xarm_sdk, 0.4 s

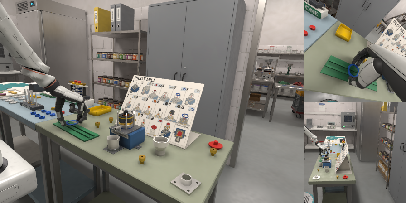R 459 162 42, 1 0 -100, 98 -19 1, 55, tips 21 27 176, 34 101 178, 8 104 177, -14 58 81, -31 59 73. Base. Camera 3 -631 371, 80 55 -25, 57 -82 5
arm.set_servo_cartesian([459.3, 161.8, 42.1, 179.6, 0.0, 78.9])
arm.set_gripper_position(341)
arm.move_thumb(21.2, 26.8, 176.4)
arm.move_index(33.8, 101.0, 178.0)
arm.move_middle(8.4, 104.5, 176.9)
arm.move_ring(-14.2, 58.4, 80.9)
arm.move_little(-30.6, 59.0, 73.5)
base.move(0.0, 0.0, 0.0)

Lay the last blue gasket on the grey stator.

arm.set_servo_cartesian([466.0, 129.8, 115.7, 179.3, 0.0, 81.3])
arm.set_gripper_position(248)
arm.move_thumb(21.3, 33.8, 175.4)
arm.move_index(32.8, 94.0, 177.0)
arm.move_middle(8.4, 104.2, 176.8)
arm.move_ring(-14.2, 60.4, 79.9)
arm.move_little(-30.4, 59.3, 72.1)
base.move(0.1, -0.1, 0.0)
